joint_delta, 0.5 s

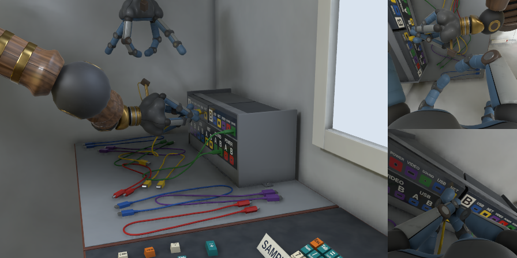R joints 10 62 -106 88 -29 -81 -150, 818 155 962, 100 9 -4, 7 -97 -24, 0, tips 0 13 172, -12 23 170, -18 -13 165, 12 -19 164. L joints -54 93 80 103 -96 -99 -10, 674 207 1139, 0 0 -100, -76 -65 0, 23, tips 0 21 163, 146 0 157, 0 -21 162, -146 0 158. Torso joints 346. Base. Camera 460 -1056 1209, 27 93 -23, 96 -29 -3

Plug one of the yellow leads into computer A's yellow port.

R443483508413456449533500t500507494i483478489m518493495r505519498 L501499501497500500503500t500500500i500500500m500500500r500500500
